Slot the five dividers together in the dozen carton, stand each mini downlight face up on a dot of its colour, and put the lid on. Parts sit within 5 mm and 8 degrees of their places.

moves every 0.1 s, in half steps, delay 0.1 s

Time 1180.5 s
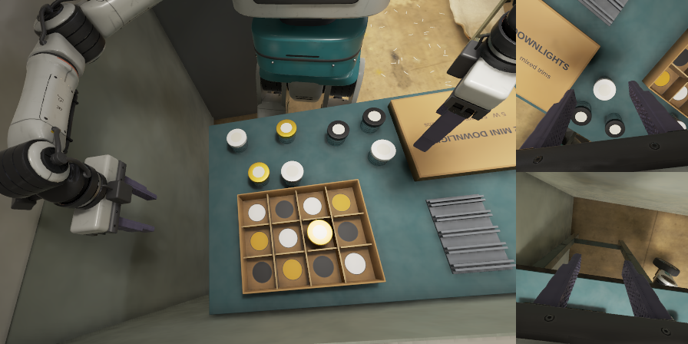C566 R416625279500600500491500600063e398566352 L566608311499600500436500423080e635546340

hold
hold
hold
hold
L494516506
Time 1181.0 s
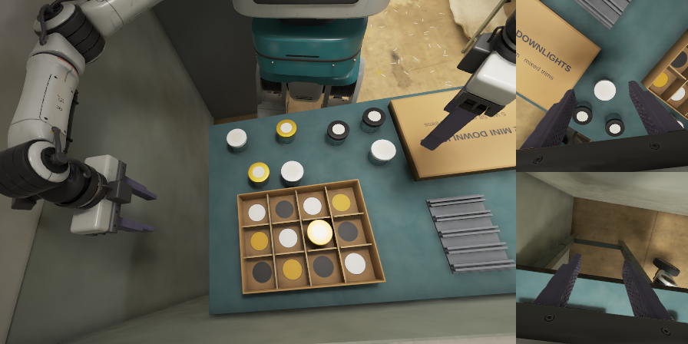C566 R416625279500600500491500600063e398566352 L566606310500600500436500423080e635546341

L486534512
L478552518
L470570525
L466584529e480502472
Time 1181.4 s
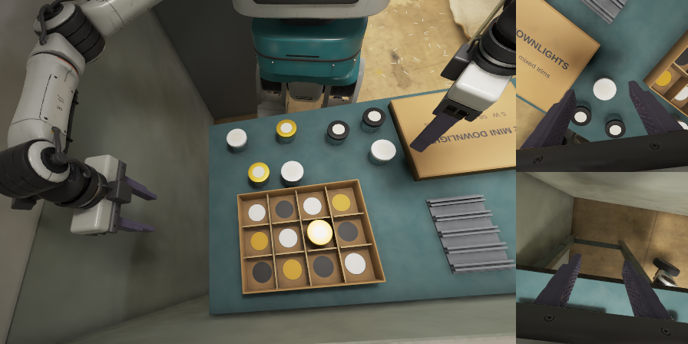C566 R416625279500600500491500600063e398566352 L564613313500600500436500423080e634546339

L464592529e473500464
L470586525
L478574518
L488556510
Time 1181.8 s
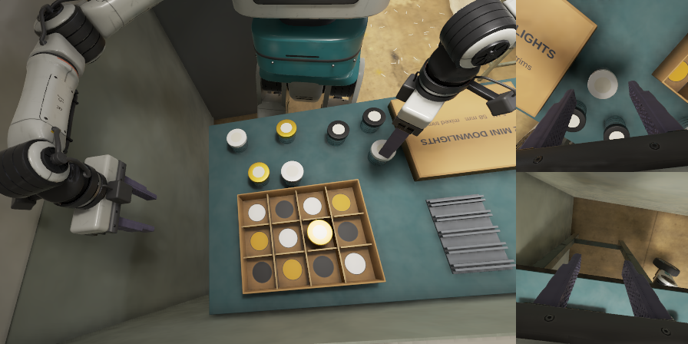C566 R416625279500600500491500600063e398566352 L557632318501600500436501423080e628547331

L494538504
L498518500
hold
hold
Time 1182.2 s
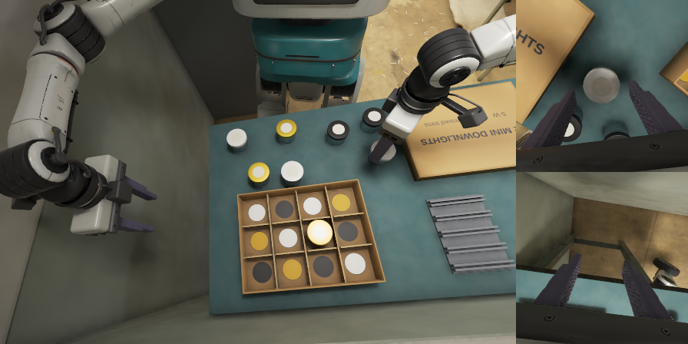C566 R416625279500600500491500600063e398566352 L555641320500600500436500423080e626550327

L506486496
L512468492
L518446486
L524430480
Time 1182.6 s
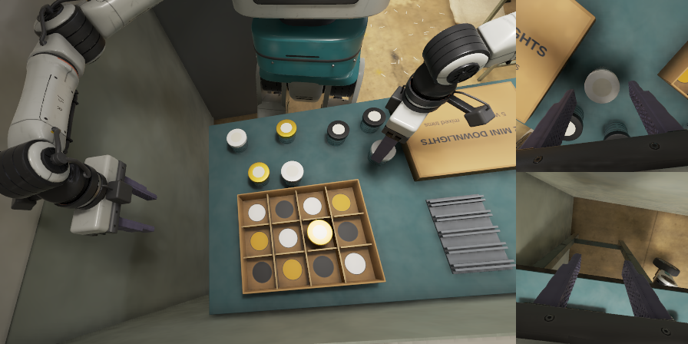C566 R416625279500600500491500600063e398566352 L556637319500600500436500423080e628550329

L528414476
L532406473
L530412475
L526424480
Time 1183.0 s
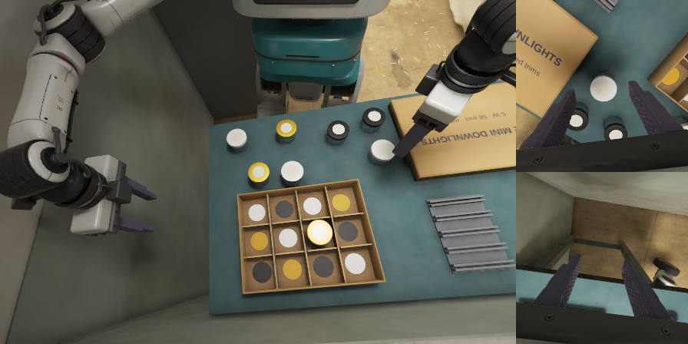C566 R416625279500600500491500600063e398566352 L562619314499600500436499423080e634548337

L518444486
L512464490
L506482494
hold
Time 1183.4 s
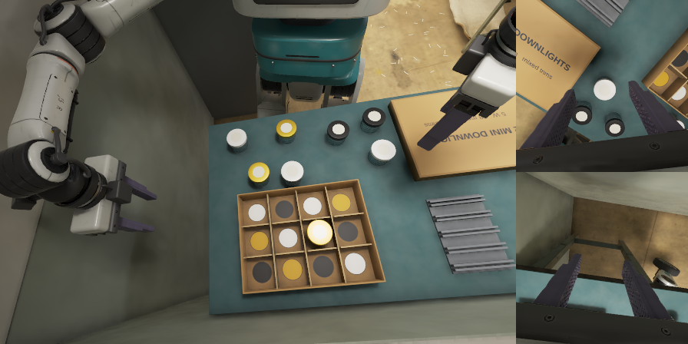C566 R416625279500600500491500600063e398566352 L566606311500600500436500423080e635547340

hold
hold
L494516506
L488534512e496498496
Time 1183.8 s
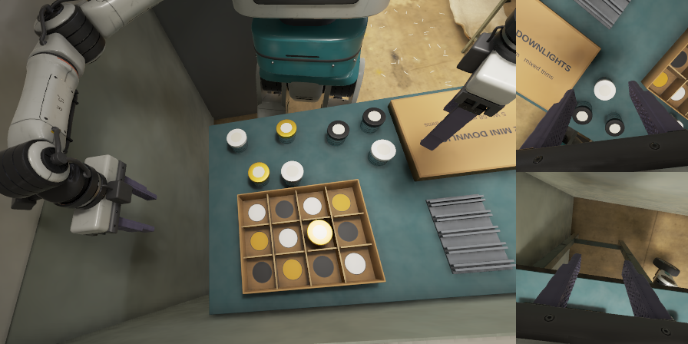C566 R416625279500600500491500600063e398566352 L566606310500600500436500423080e635547340

L478554518
L470570525
L466586529
L464592529
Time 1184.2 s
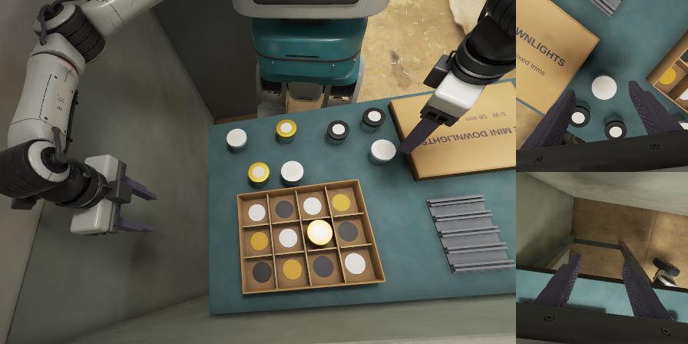C566 R416625279500600500491500600063e398566352 L561619315500600500436500423080e633547337

L470586525e473506464
L478574518
L488554510
L494538504
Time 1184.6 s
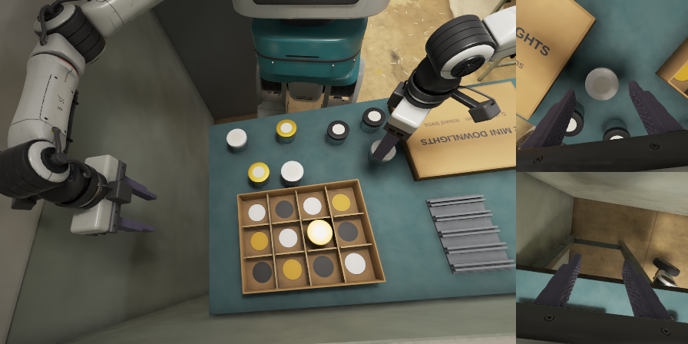C566 R416625279500600500491500600063e398566351 L555637320501600500436501423080e627549329

L498520500
L500506500
hold
hold
L504484496
